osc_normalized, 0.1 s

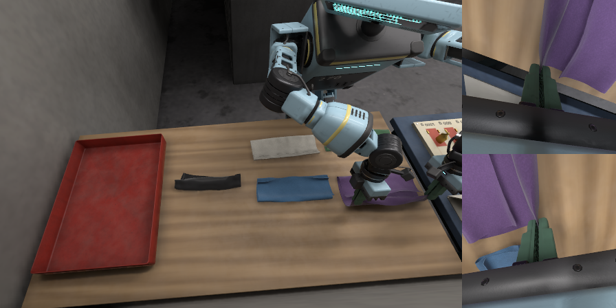R 633 -117 909, 28 -1 -96, 96 -2 28, 3. L 641 113 914, 29 0 -96, -96 1 -29, 3. Base. Camera 826 -511 1597, -51 1 -86, 9 100 -4

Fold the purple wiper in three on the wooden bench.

[-0.047, 0.001, 0.004, -0.004, -0.066, -0.004, 0.92, -0.056, 0.002, 0.005, 0.004, -0.062, 0.000, 0.92, 0.000, 0.000, 0.000]
